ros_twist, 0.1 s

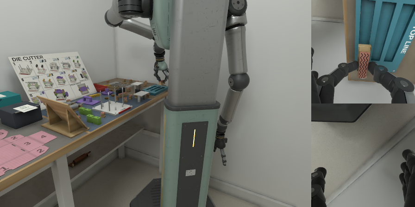R 150 -334 433, 1 -5 -100, 99 11 0, 126, tips 0 -75 145, 23 74 147, 0 74 147, -23 74 147. L 456 -2 899, 19 -15 -97, 64 77 0, 13, tips 0 16 145, 23 -87 141, 0 -14 146, -23 -87 141. Base. Camera -856 308 1207, 92 -19 -34, -19 -98 2

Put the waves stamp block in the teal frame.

right_twist: {linear: {x: 0.000, y: 0.000, z: 0.000}, angular: {x: 0.00, y: 0.00, z: 0.00}}
right_gripper: {position: 0.126}
right_thumb: {thumb_x: 0.000, thumb_y: 0.000, thumb_z: 0.000}
right_index: {index_x: 0.000, index_y: 0.000, index_z: 0.000}
right_middle: {middle_x: 0.000, middle_y: 0.000, middle_z: 0.000}
right_ring: {ring_x: 0.000, ring_y: 0.000, ring_z: 0.000}
left_twist: {linear: {x: 0.000, y: 0.004, z: -0.015}, angular: {x: 0.00, y: 0.00, z: 0.00}}
left_gripper: {position: 0.000}
left_thumb: {thumb_x: 0.000, thumb_y: 0.000, thumb_z: 0.000}
left_index: {index_x: 0.000, index_y: 0.000, index_z: 0.000}
left_middle: {middle_x: 0.000, middle_y: 0.000, middle_z: 0.000}
left_ring: {ring_x: 0.000, ring_y: 0.000, ring_z: 0.000}
cmd_vel: {linear: {x: 0.000, y: 0.000}, angular: {z: 0.00}}
